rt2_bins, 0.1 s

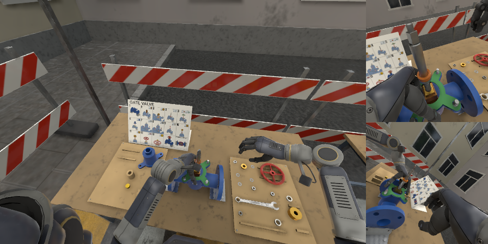R 475 -201 999, 18 42 -89, 34 82 46, 40, tips 15 19 125, 21 74 126, 4 75 125, -12 75 122, -27 77 109. L 429 3 893, 0 -45 -89, -100 0 0, 72, tips 15 12 123, 15 -106 124, 6 -44 74, -10 -40 66, -21 -39 59. Base. Camera 113 12 1515, 70 12 -70, 17 -99 0

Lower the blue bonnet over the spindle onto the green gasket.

0 128 128 128 128 128 128 148 128 128 128 128 128 128 128 128 128 128 128 128 128 128 128 128 132 136 128 128 128 62 128 128 128 128 128 128 128 128 128 128 128 128 128 128 128 128 128 128
